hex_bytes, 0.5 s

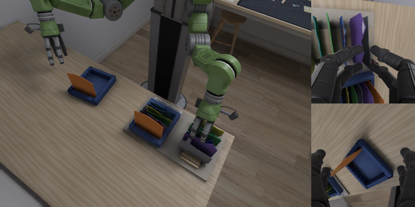R -391 595 637, 12 89 -45, -27 46 84, 126, tips 19 -74 147, 18 74 147, -18 74 147, -18 -74 147. L 202 619 294, -9 91 -39, -53 -38 -76, 11, tips 19 20 146, 18 -8 146, -18 -8 147, -18 20 146. Base. Camera 1574, 5 82 56, 100 -6 0

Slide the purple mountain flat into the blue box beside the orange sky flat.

8008008008008008000008008008008008008008008008008008008007DB7859067FF7F581AE88800800800800800800800800800800800800800800800
